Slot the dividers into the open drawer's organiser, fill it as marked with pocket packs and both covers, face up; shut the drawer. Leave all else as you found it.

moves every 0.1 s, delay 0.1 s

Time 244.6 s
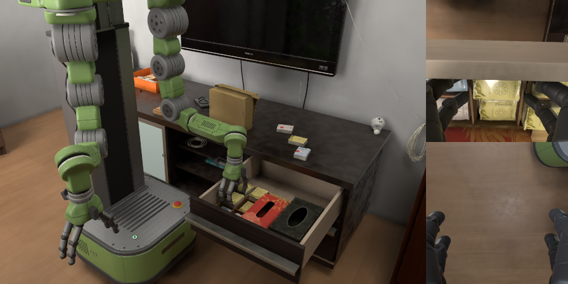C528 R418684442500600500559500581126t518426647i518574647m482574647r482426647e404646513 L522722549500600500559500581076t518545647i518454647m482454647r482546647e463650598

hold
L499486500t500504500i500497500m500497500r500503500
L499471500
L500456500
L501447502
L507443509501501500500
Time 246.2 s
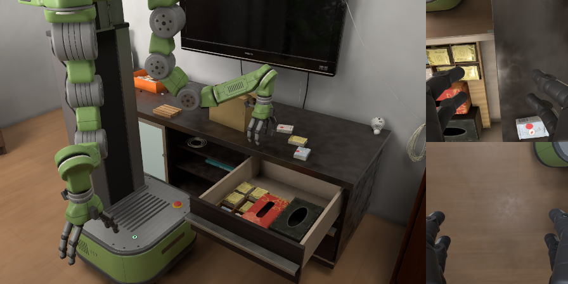C528 R418684442500600500559500581126t518426647i518574647m482574647r482426647e404647513 L555676591501600498567501574082t518549647i518451647m482452647r482548647e484636599

L541487553500503498500
L538489555500503498500
L533490558500504498500
L527492561501503499500
L520494564502502500500
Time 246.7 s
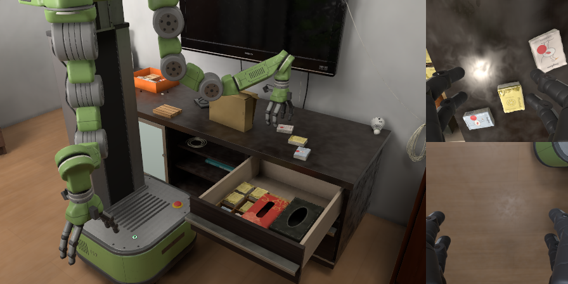C528 R418684442500600500559500581126t518426647i518574647m482574647r482426647e404647513 L576670620502600497571501570082t518549647i518451647m482452647r482548647e503628610

L512497566502502501500
L504499567503502501500
L494501566503502501500
L484502564503502501500
L474502561503502501500
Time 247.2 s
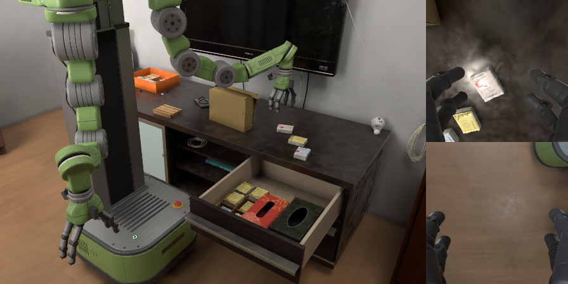C528 R418684442500600500559500581126t518426647i518574647m482574647r482426647e404647513 L579670655499600499574501567082t518549647i518451647m482452647r482548647e510621625

L465503557502503500500
L457503550501504500500
L452503545500504500500
L448504541500503500500
L447504538500503499500
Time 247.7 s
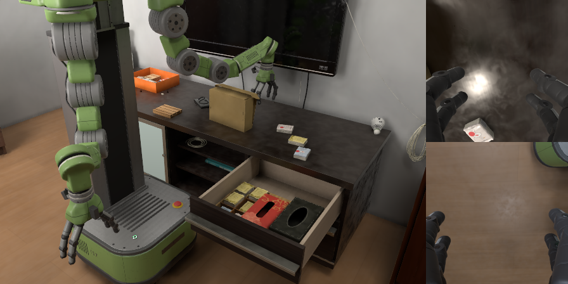C528 R418684442500600500559500581126t518426647i518574647m482574647r482426647e404647513 L557672684499600501578500563082t518549647i518451647m482452647r482548647e498623635

L446504538500504500500
L446504537500504500500
L450503534500503500500
L456503530500502500500
L465502523500502500500
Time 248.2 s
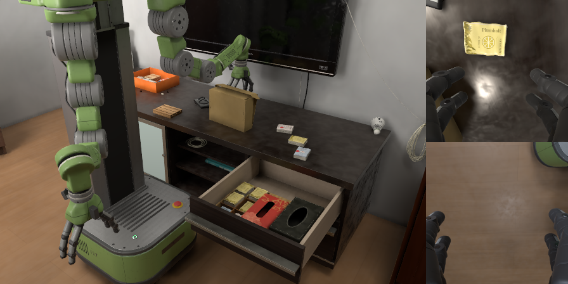C528 R418684442500600500559500581126t518426647i518574647m482574647r482426647e404647513 L530674703500600500582500558082t518549647i518451647m482452647r482548647e486624641

L476501516
L487500509
hold
hold
hold
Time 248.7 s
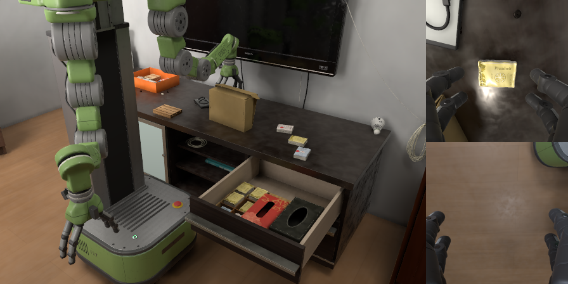C528 R418684442500600500559500581126t518426647i518574647m482574647r482426647e404647513 L521675710500600500583500556082t518549647i518451647m482452647r482548647e483624643

hold
L501511498500501500500
L503522496
L503526495500501500500
L502523497
